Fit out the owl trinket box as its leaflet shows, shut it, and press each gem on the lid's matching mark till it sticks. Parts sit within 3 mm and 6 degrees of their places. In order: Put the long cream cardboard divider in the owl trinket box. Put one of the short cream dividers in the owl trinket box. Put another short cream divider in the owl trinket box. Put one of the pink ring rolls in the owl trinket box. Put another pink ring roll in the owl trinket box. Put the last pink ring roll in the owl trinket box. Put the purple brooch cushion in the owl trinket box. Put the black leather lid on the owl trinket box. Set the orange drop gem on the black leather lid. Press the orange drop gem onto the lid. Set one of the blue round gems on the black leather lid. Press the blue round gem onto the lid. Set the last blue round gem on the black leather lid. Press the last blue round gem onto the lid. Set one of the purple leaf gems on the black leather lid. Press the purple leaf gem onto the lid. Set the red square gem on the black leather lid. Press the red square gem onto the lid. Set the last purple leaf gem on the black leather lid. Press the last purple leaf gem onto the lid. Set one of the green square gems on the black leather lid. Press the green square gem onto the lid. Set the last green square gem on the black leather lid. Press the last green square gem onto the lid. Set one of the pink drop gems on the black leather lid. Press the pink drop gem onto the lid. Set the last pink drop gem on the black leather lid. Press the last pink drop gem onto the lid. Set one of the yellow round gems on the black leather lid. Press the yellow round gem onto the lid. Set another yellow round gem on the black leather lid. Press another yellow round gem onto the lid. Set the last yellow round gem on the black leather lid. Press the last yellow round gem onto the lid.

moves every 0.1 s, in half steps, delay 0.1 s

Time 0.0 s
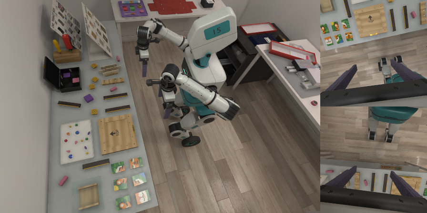C558 R495715452500600500520500402128e511681517 L527701372500600500480500598128e593658347

hold
R500496500 L500496500
R500484500e500484500 L500484500e500484500
R500468500e500466500 L500468500e500466500
R500454500e500456500 L500456500e500456500
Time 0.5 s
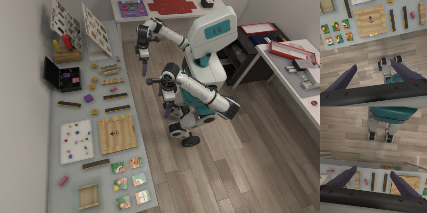C558 R495713452500600500520500402128e512680517 L526698372500600500480500598128e593657347

R500448500e502452496 L500448500e500454504
R500450500e502454496 L500450500e500456504
R500460500e500460500 L500458500e500460500
R500462500e500462502 L500462500e500460498
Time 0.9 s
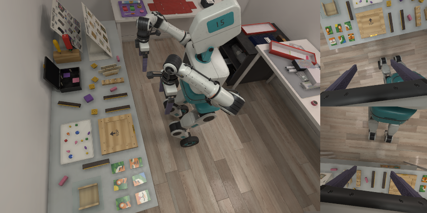C558 R495702452500600500520500402128e512670517 L527687372500600500480500598128e593647348

R500460500e500460500 L500460500e500460500
R500460500e500460500 L500460500e500460500
R500464500e500462502 L500464500e500462498
R500474500e496468504 L500474500e503464494
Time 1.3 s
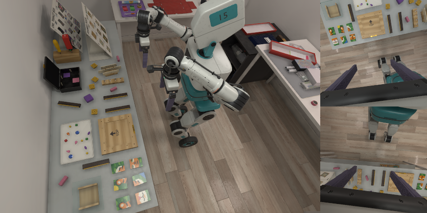C558 R495693452500600500521500402128e512661517 L527679372500600500480500598128e593638348

R500488500e498482504 L500488500e502480496
Le500494498
hold
hold
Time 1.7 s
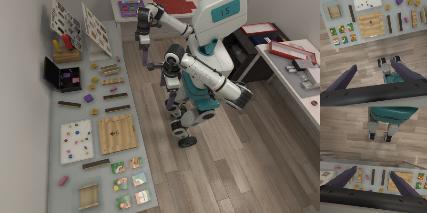C558 R495691452500600500520500402128e511657518 L527676372500600500480500598128e593634347

hold
B502500500
B509500501
B521500503
B533500505
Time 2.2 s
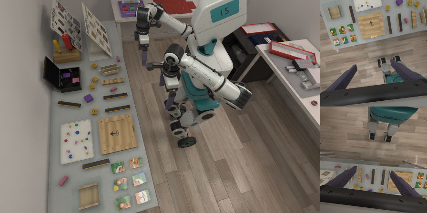C558 R493690452500600500521500402128e510656517 L525676371500600500480500598128e592634347

B543500507
B551501508
B557501509
B561500510
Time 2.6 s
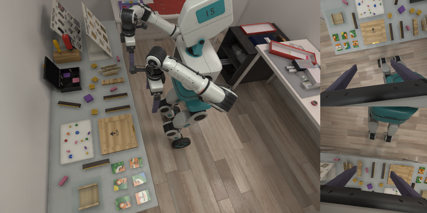C558 R474690445500600500523500403128e491656511 L507676365500600500477500597128e577634343

B564500510
B565501510
B563501509
B559500509
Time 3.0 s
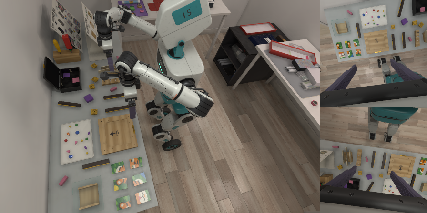C558 R446691434500600500526500403128e462656502 L482676356500600500474500597128e553634336

B553500508
B545501507
B536501506
B526500505
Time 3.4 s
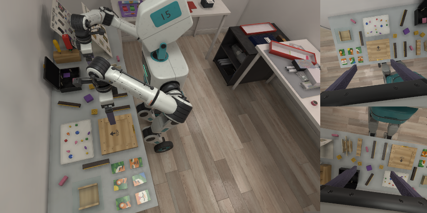C558 R425691426500600500528500404128e438656493 L462676348500600500472500596128e532634329

B515500502
hold
hold
hold
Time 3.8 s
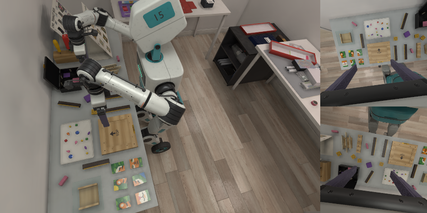C558 R420691423500600500529500404128e430656490 L458676346500600500472500596128e526634327

hold
hold
hold
hold
E494502
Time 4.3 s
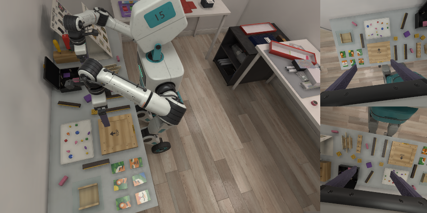C558 R420691424500600500529500404128e431656490 L458676346500600500472500596128e526634327

E473511
E442524
E415536
E406540
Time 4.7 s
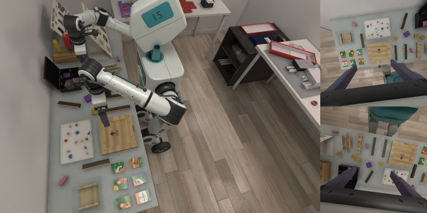C558 R420691424500600500529500404128e431656490 L458676346500600500472500596128e526634327

E419534
E449522
hold
hold
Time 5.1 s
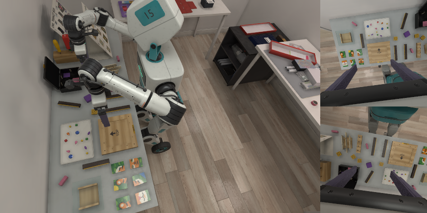C558 R420691424500600500529500404128e431656490 L458676346500600500472500596128e526634327

hold
hold
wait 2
R501516516500500500460e500500525
R503536537500498500460e501500554
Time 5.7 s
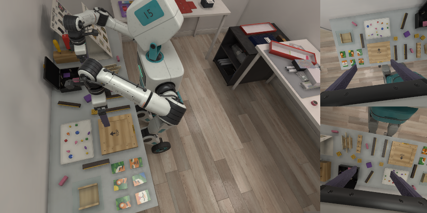C558 R420691424500600500529500404128e431656490 L458676346500600500472500596128e526634327

R504556560500498500460e505500582
R507570575500496500500e511502599
R508580585499496498460e510520604
R510584589499496498460
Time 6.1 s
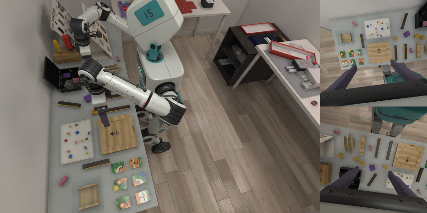C558 R421702435499600500530500405101e432657507 L458676346500600500472500596128e526634327

R508586590499496498460
R508586590500496500462
R508586590502496499500
R508586590502496499500
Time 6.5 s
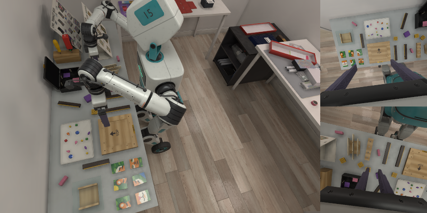C558 R423721455499600499533499406024e435668529 L458676346500600500472500596128e526634327

R508586590502496499500e548552583
R508586592502496499500e560546582
R508586590500496500500e566554575
R507584588500496500500
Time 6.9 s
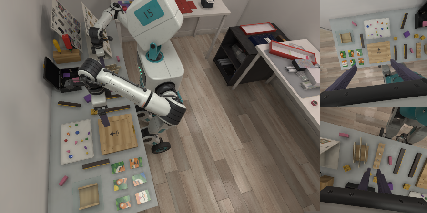C558 R425741475500600500536500407024e445680548 L458676346500600500472500596128e526634327

R508578584502496499500
R509570573
R506556553500498500500
R504540532
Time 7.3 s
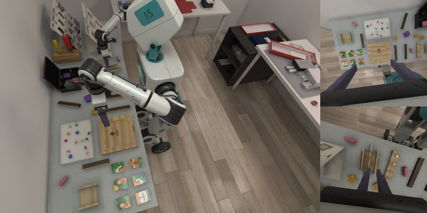C558 R426758493500600500539500408024e461690560 L458676346500600500472500596128e526634327

R500520515
hold
hold
R501524502
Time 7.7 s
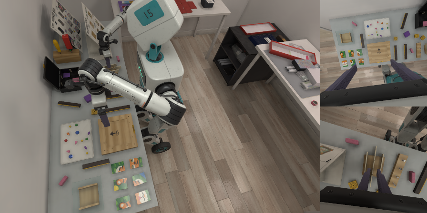C558 R427764498500600499539499408024e465691563 L458676346500600500472500596128e526634327

R504550505
R502556506
R501546502
R500526500
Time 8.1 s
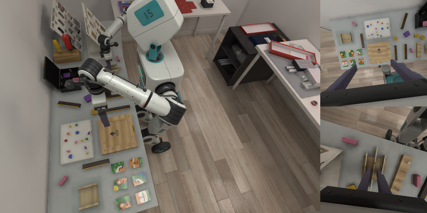C558 R427772499501600500539499408024e465692563 L458676346500600500472500596128e526634327

R500510500
hold
hold
R500498500502500499476
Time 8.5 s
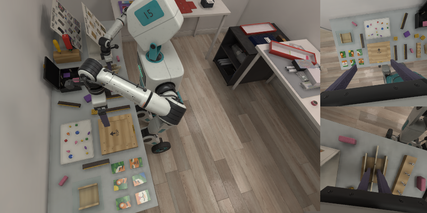C558 R427776499500600499539499408024e464693562 L458676346500600500472500596128e526634327

hold
hold
hold
R500498500
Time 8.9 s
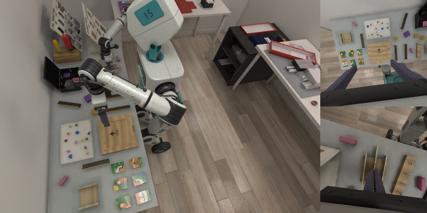C558 R427775499500600500539500408003e464693562 L458676346500600500472500596128e526634327

R500480500
R497456499
R490434495498508501500
R475424487500518500500
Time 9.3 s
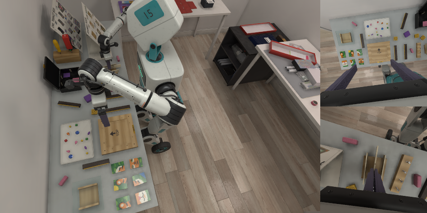C558 R427769498500600500539500408003e465692563 L458676346500600500472500596128e526634327

R443442474500540500500e450478468
R413470459500560500500
R399488453500570500500
R396498449500574500500
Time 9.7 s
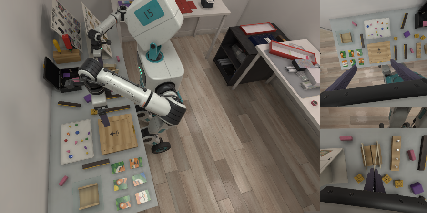C558 R413758492500600500505500400003e455688557 L458676346500600500472500596128e526633327

R396500449501574502500
R396502449501574502500
R396502449501574502500e441490420
R394502452499574504500
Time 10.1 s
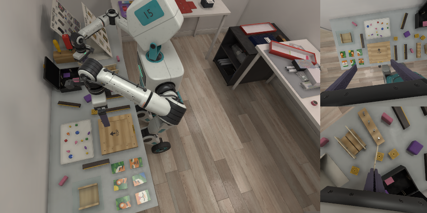C558 R390758480502600500450501413003e438687541 L458676346500600500472500596128e526634327

R392500453499574504500
R396502451501574502500
R406504455501568504500
R421508462501556504500
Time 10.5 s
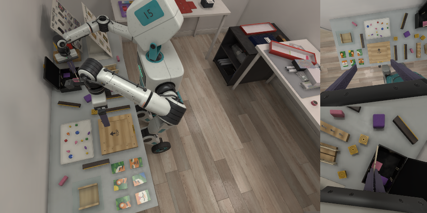C558 R367758470502600500412502453003e427686519 L458676346500600500472500596128e526634327

R449520479501534504500
R477530493501514504500
R492524501
hold
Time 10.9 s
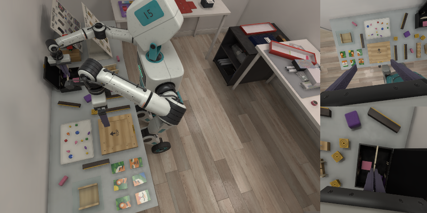C558 R358762465500600500404500473003e423689503 L458676346500600500472500596128e526634327

hold
hold
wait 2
R504502505503500501500
R507504508504500501500
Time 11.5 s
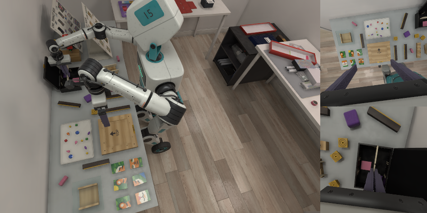C558 R358762466500600501404500473003e423690504 L458676346500600500472500596128e526634327

R504506507504500501500
R501508502
R499510498
R499508498
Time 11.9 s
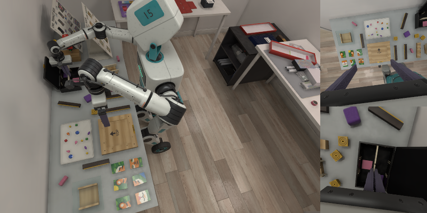C558 R359764467499600503404500473003e423690505 L458676346500600500472500596128e526634327

R502508499
R501506497
R501504496
R502502493
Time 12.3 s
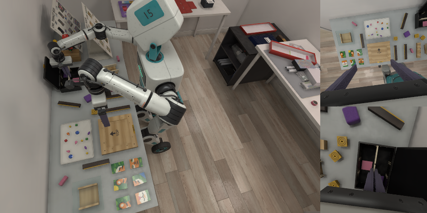C558 R359766466499600503404500473003e423691505 L458676346500600500472500596128e526634327

R501502496497500499500
R501502497496500499500
R500504500496500499500
R500504500496500499500
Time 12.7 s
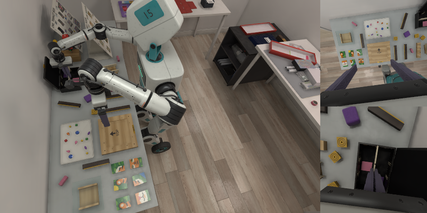C558 R359766466499600501404500473003e423691505 L458676346500600500472500596128e526634327

hold
hold
hold
R500502500499500498500
R500506500
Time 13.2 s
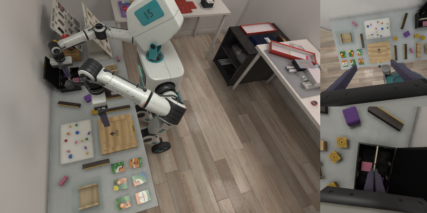C558 R359767466500600500404500473003e423692505 L458676346500600500472500596128e526634327

R500508500
R500510500
R500510500
R500510500
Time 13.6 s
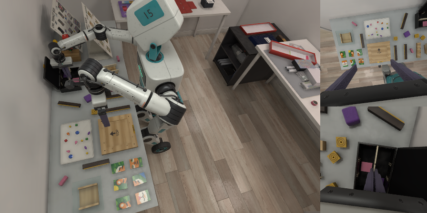C558 R359768466501600499404501473003e423693505 L458676346500600500472500596128e526634327

R500510500
R500512500
R499510498498500501500
R499510498
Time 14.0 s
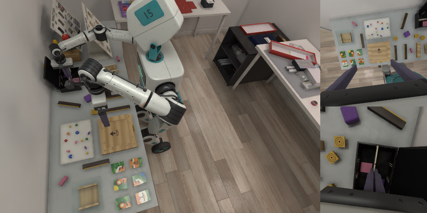C558 R359771466501600499404500473003e423694505 L458676346500600500472500596128e526634327

R500510500
R502512499
R500512500
R499512498
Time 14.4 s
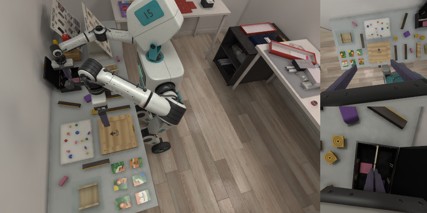C558 R359773466500600499404500473003e423695505 L458676346500600500472500596128e526634327

R499510498
R499510498
R502508499
hold
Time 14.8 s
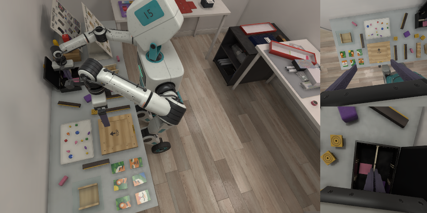C558 R359775466500600499404500473003e423696504 L458676346500600500472500596128e526634327

hold
R500500500500500500500
hold
hold
hold
R500500500500500500519
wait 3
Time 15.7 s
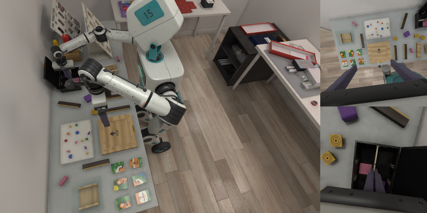C558 R359775466500600499404500473011e423696505 L458676346500600500472500596128e526634327

hold
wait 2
R500484500
R503462501499500498500
R518442509499510498500
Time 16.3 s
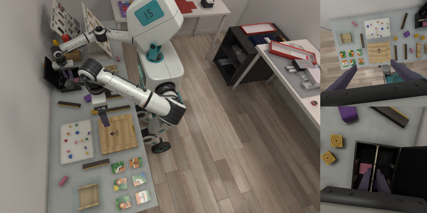C558 R359774466500600499404500473022e423695505 L458676346500600500472500596128e526634327

R536434520500522500500
R560452537500536500500
R585480555499550498500
R597498561499558498500
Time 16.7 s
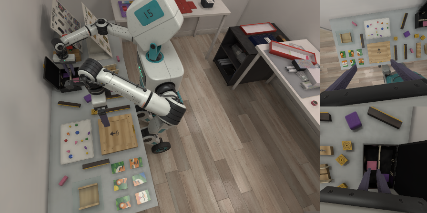C558 R367762470500600499401500489022e426689517 L458676346500600500472500596128e526634327

R602502562499560498500
R602500562501560497500
R604502561501560496500
R602502562501560496500
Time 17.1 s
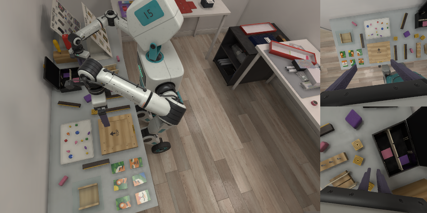C558 R388761484499600499405499533022e438688541 L458676346500600500472500596128e526634327

R602502562499558496500
R601500560499558498500
R599500561501560497500
R592502557501556496500
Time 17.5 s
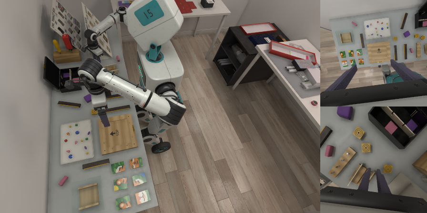C558 R411761497499600499429500570022e456690558 L458676346500600500472500596128e526634327

R583502549501548496500
R560510535501534497500
R531522519501518497500
R513520508501508497500
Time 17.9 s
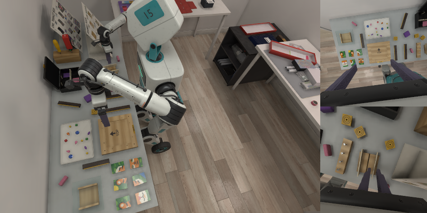C558 R428762507499600500457500590022e474692567 L458676346500600500472500596128e526634327

hold
hold
R501522502
R501546502
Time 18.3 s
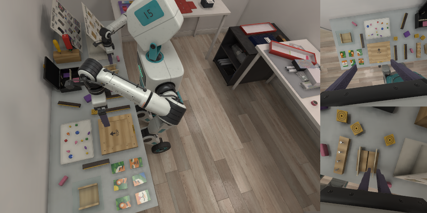C558 R429764508500600500461500592022e476693567 L458676346500600500472500596128e526634327

R501552502
R501544502
R500526500
R500508500
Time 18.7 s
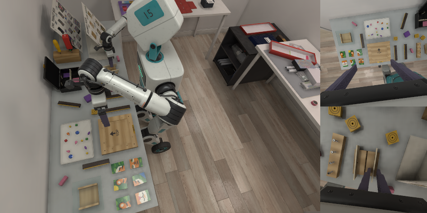C558 R429774509501600500461500592022e475693567 L458676346500600500472500596128e526634327

hold
hold
R500500500498500501478
hold
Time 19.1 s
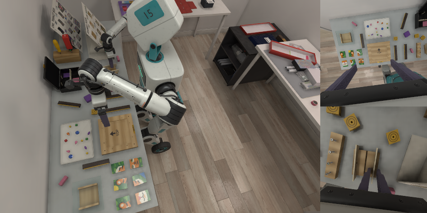C558 R429775509500600500461500592022e475693567 L458676346500600500472500596128e526634327

hold
hold
R500496500
R500478500
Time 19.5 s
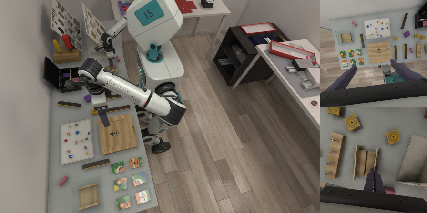C558 R429775509500600499461501592003e475693567 L458676346500600500472500596128e526634327

R497456499
R489432491
R475422481502502499500
R447442460501504497500
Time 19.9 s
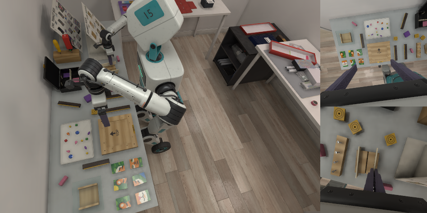C558 R428766508500600499461501592003e475692567 L458676346500600500472500596128e526634327

R422470439499504498500e399478453 Le500500500
R408490429500506500500e391472436
R405496427501506502500
R407502427501506502500
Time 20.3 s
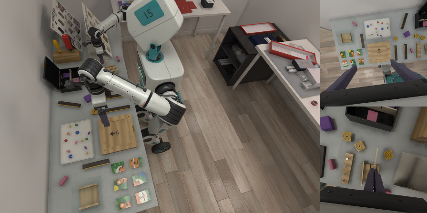C558 R413758496501600500464501593003e456688557 L458676346500600500472500596128e526634327

R407502427499506503500
R407502425499506503500
R405502427499506503500
R405502427499504503500e442496405
